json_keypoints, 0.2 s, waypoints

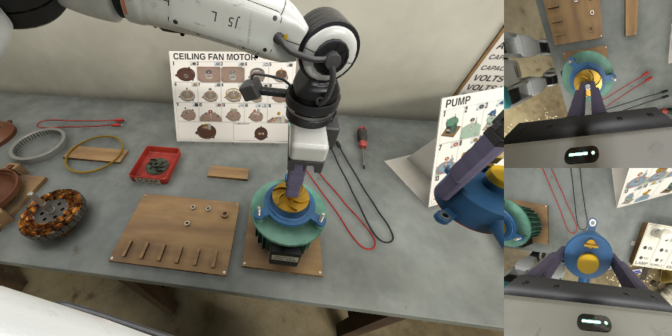R 451 -286 261, 0 0 -100, 15 -99 0, 108. L 428 14 206, 0 0 -100, 99 14 0, 12. Base. Head 15 48. Camera 147 20 560, 65 18 -74, 26 -97 0
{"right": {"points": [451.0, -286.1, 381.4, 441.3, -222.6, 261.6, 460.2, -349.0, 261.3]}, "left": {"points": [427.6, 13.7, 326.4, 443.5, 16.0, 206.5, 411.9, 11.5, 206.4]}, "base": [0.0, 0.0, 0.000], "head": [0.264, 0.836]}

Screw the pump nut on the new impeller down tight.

{"right": {"points": [450.4, -285.8, 385.9, 441.5, -227.4, 266.1, 458.8, -343.8, 265.8]}, "left": {"points": [427.6, 13.7, 326.4, 437.6, 14.9, 206.5, 417.7, 12.7, 206.4]}, "head": [0.266, 0.835]}
